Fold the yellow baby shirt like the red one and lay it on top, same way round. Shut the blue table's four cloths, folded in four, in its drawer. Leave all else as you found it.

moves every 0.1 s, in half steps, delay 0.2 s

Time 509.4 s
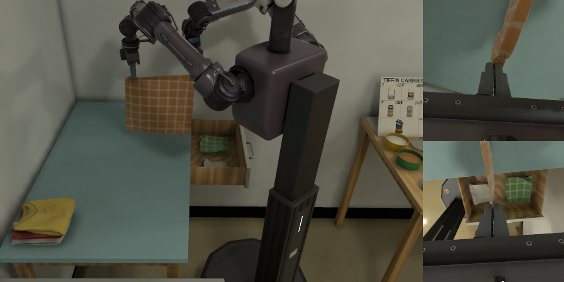C535 R488680613500600500496500600002e560597633 L428679610500600504530504405002e463596538

hold
hold
hold
hold
hold
hold
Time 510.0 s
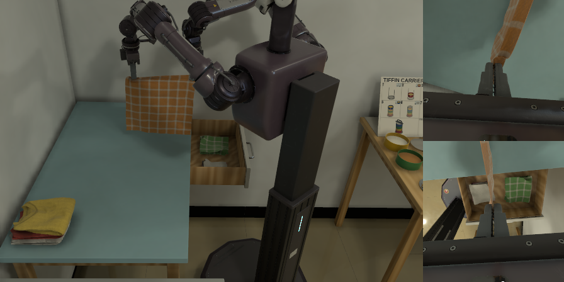C535 R488679613500600500496499600002e560597633 L428679610500600504530504405002e463596538

hold
R518518502e507502507 L518518502
R529536508e514502515 L529536508
R524536519e508504513 L522536518502500501500
R512528525503500499500e502508508 L510526524504500501500
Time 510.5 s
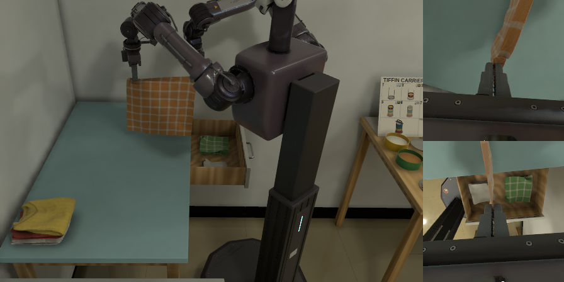C535 R491684614500600501496499600002e561597635 L431684611500600504530504405002e462597539

R506526526504500501500 L503524527504500501500
R503526527504500501500 L502524526506500502500
R502526533504500501500 L501524530509500501500
R501526537506500499500 L501526537509500501500
R502526540504500501500 L500528539509500501500
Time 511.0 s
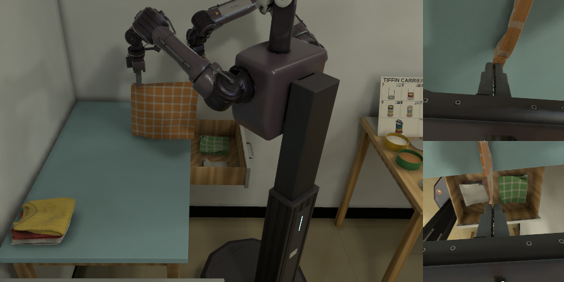C535 R491692622500600504496496600002e562599638 L432691619499600509530509405002e460603542

R503528541506500502500 L500528539509500501500
R502528540506500502500 L502528540509500501500
R503528538504500501500e490524510 L500528539509500501500
R502528540504500501500e490526510 L500526539512500501500
R502530540506500499500 L500528539512500501500
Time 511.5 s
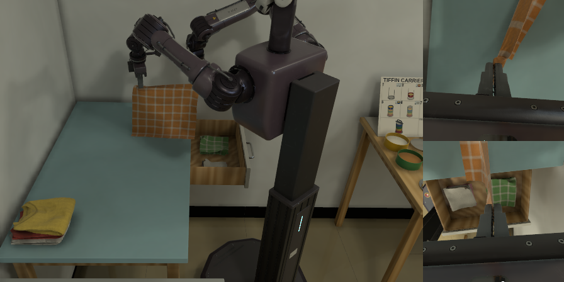C535 R491700633499600508496492600002e561604640 L431700630499599516530516406002e459610548

R500534542507500500500 L499532540512500501500
R498538545509500501500 L498538545513500502500
R500540546509500501500 L499540548515500503500
R500540546510500500500 L500540546516500501500
R500540546510500500500 L498538545516500501500
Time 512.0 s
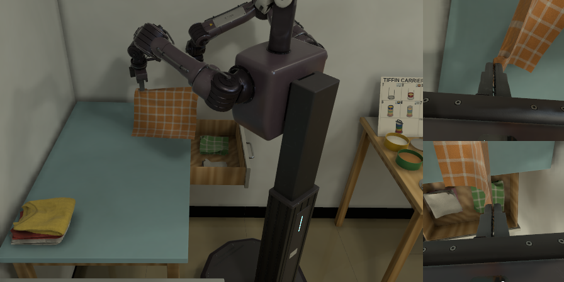C535 R490710645499599515496485599002e559609642 L430710643499596528530527409002e458619554

R499536543509500501500 L498534542515500503500
R502520526506500502500e493524507 L500520524511500502500
R504504508
hold
hold
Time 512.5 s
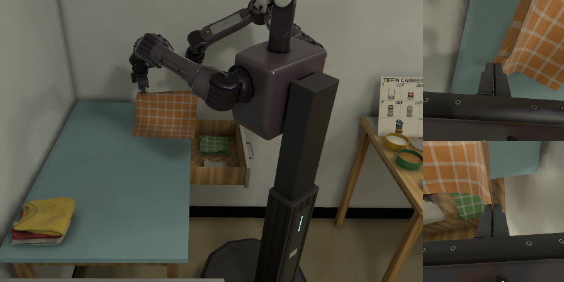C535 R489718654499598520496480598002e557614643 L430717652498593538530537412002e458626556

hold
L501500498
R503500499
hold
hold
